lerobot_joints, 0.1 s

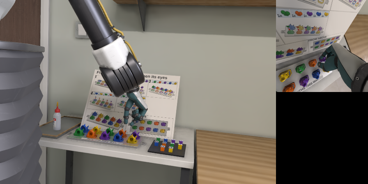R joints -1 32 92 16 -84 78, 378 -455 72, -3 34 -94, 26 -90 -34, 4, tips 15 33 124, 16 61 125, 6 44 73, -10 40 65, -22 39 59. Torso joints 461. Base. Camera -623 -263 336, 97 -21 -13, -21 -98 6
{"j1.pos": -0.7, "j2.pos": 32.3, "j3.pos": 92.2, "j4.pos": 16.1, "j5.pos": -83.6, "j6.pos": 77.6, "grip.pos": 4, "thumb_x.pos": 15.3, "thumb_y.pos": 33.1, "thumb_z.pos": 124.4, "index_x.pos": 15.8, "index_y.pos": 60.9, "index_z.pos": 125.4, "middle_x.pos": 6.3, "middle_y.pos": 43.8, "middle_z.pos": 73.3, "ring_x.pos": -9.7, "ring_y.pos": 40.2, "ring_z.pos": 65.5, "little_x.pos": -21.6, "little_y.pos": 39.0, "little_z.pos": 59.1, "t1.pos": 461.0, "forward.pos": 0.0, "left.pos": 0.0, "turn_left.pos": 0.0}

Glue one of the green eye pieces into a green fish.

{"j1.pos": 0.7, "j2.pos": 31.9, "j3.pos": 87.5, "j4.pos": 7.7, "j5.pos": -88.2, "j6.pos": 87.1, "grip.pos": 5, "thumb_x.pos": 15.3, "thumb_y.pos": 32.2, "thumb_z.pos": 124.7, "index_x.pos": 16.1, "index_y.pos": 61.8, "index_z.pos": 125.5, "middle_x.pos": 6.3, "middle_y.pos": 43.7, "middle_z.pos": 73.3, "ring_x.pos": -9.6, "ring_y.pos": 40.0, "ring_z.pos": 66.2, "little_x.pos": -21.5, "little_y.pos": 38.6, "little_z.pos": 59.6, "t1.pos": 461.0, "forward.pos": 0.0, "left.pos": 0.1, "turn_left.pos": 0.0}
